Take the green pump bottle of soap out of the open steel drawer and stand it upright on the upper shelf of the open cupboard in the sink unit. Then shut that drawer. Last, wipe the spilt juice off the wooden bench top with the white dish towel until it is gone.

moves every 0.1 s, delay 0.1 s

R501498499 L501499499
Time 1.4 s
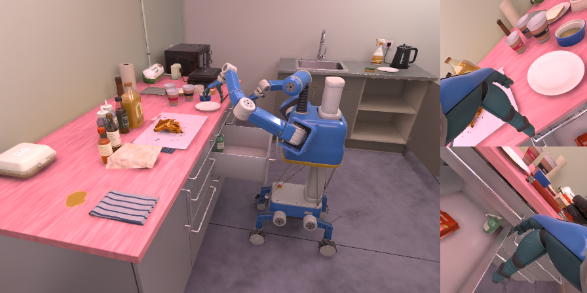C530 R554707736500600500402500522096t515488623i521606624m504606625e653671767 L487660672500600500598500478096t515512623i521394624m504394625e530647593

R501497499 L508500500502500500500
R502494499 L519502503505500499500
R503491499 L535504507508500498500
R505489499 L548507510511501497500
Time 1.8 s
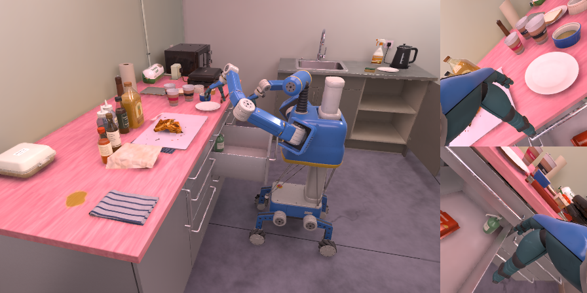C530 R554706736500600500402500522096t515488623i521606624m504606625e653671767 L491661673501600504598500478096t515512623i521394624m504394625e530648591

R506488499 L555509512513501497500
R506486500 L558510513515501497500
R506483499 L558513514514500497500e496509494
R507481500 L557517514512500497500e497507499
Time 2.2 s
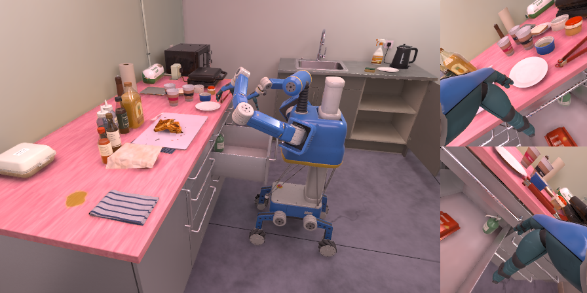C530 R557701736500600500402500522096t515488623i521606624m504606625e654672767 L515665680505597523597501477096t515512623i521394624m504394625e527652586

R508480500 L551527514508498497500
R508479500 L543537513503496498500
R508479499 L532549512497493499500
R508479500 L523555511493491500500
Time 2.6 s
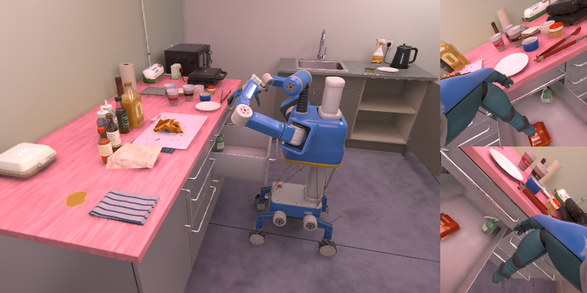C530 R559693736500600500402500522096t515488623i521606624m504606625e654672767 L531679685505596528598500482096t515512623i521394624m504394625e526656591

R508479500 L517558510491491501500e501508531
R508479500 L515558509490491501500e505499531
R508479499 L513558509490491501500e507500534
R509478499 L512558510491490501500e509500537
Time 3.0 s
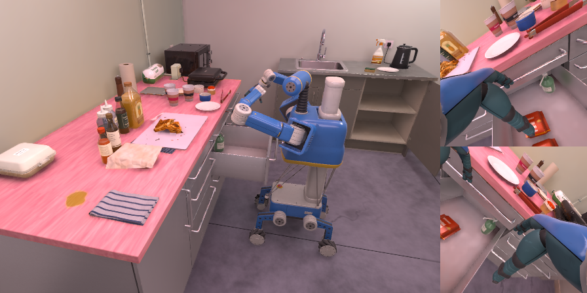C530 R562686737500600500402500522096t515488623i521606624m504606625e653671767 L537701688502599517600499494096t515512623i521394624m504394625e528657602

R509479499 L506559512493489501500e509506538
R508479500 L500558514496488502500e507513535
R508479500 L492556516501488502500e503526530
R508479499 L485555518505487502500e501533525
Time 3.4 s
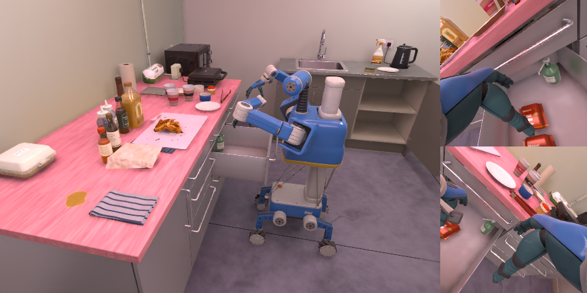C530 R565678737500600500402500522096t515488623i521606624m504606625e653670767 L538724694498599510600501510096t515512623i521394624m504394625e530662616

R508479499 L480552519508486503500e501535521
R508479499 L478551520510486504500e503536521
R508479499 L477550521510486504500e504541519
R508481499 L476551521511486504500e506545519
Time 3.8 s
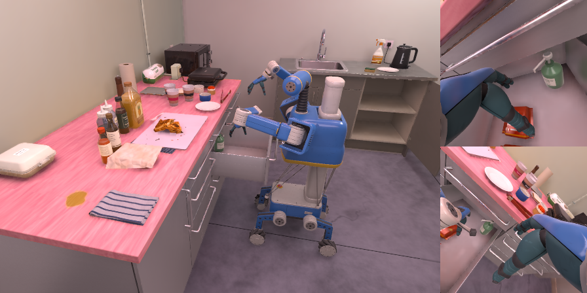C530 R568671737500600500402500522096t515488623i521606624m504606625e651669767 L529744702491598520596503528096t515512623i521394624m504394625e531676624

R507482499 L476551521511486504500
R506484499 L477551521511486504500
R506486499 L477550522511486504500e517550519
R505488499 L477549521510486504500e521555516
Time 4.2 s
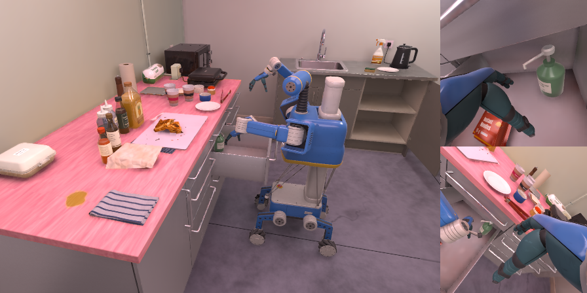C530 R570665737500600500402500522096t515488623i521606624m504606625e650667767 L520764711482594531589502545096t515512623i521394624m504394625e536693631

R504490499 L480542518509488503500e522548514
R503492499 L485532513507491503500e521537513
R503494499 L491519508505495502500e515523509
R502496499 L496508503e508512504
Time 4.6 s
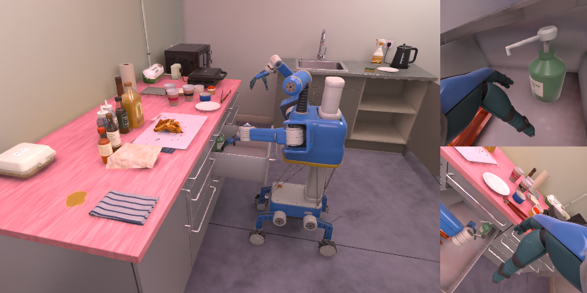C530 R571663737500600500402500522096t515488623i521606624m504606625e650666766 L514777717475590536583501556096t515512623i521394624m504394625e542706635

hold
hold
hold
hold
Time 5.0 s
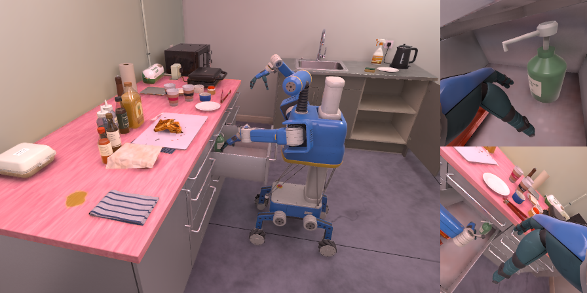C530 R571662737500600500402500522096t515488623i521606624m504606625e650666766 L513778717475589537582500557096t515512623i521394624m504394625e544709636

hold
R501497498 L500497499
hold
L501497499
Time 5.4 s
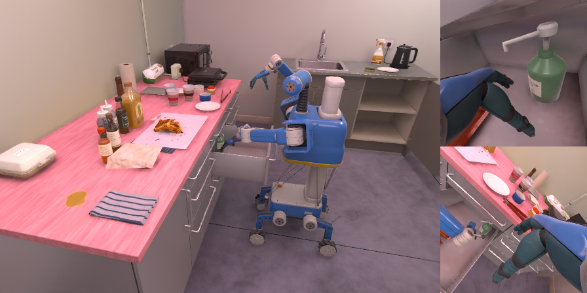C530 R571662737500600500402500522096t515488623i521606624m504606625e650666766 L513778717474589537582500557096t515512623i521394624m504394625e544709635

R501498498
hold
hold
L496499502503501502500
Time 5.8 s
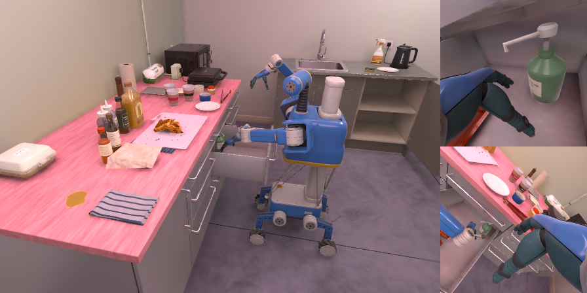C530 R572662737500600500402500522096t515488623i521606624m504606625e650665766 L513778717474589537582500557096t515512623i521394624m504394625e543709635

L491499504506502504500e499508495
L486500506509504505500e497513491
L485500508511505506500e497514489
L483500509513506507500e497514489
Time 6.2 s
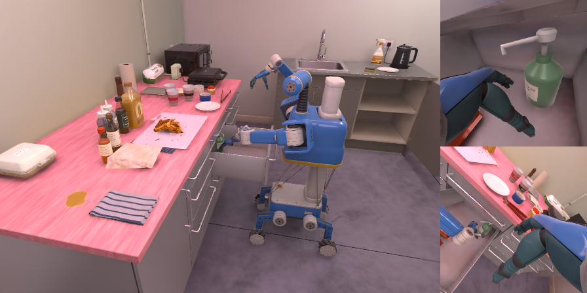C530 R571662737500600500402500522096t515488623i521606624m504606625e649666766 L508778720471584546585499553096t515512623i521394624m504394625e542712632

L483501510514506508500e499515489
L483500511513505508500e502515492
L484499511512504508500e505515496
L486498512511502507500e509516501
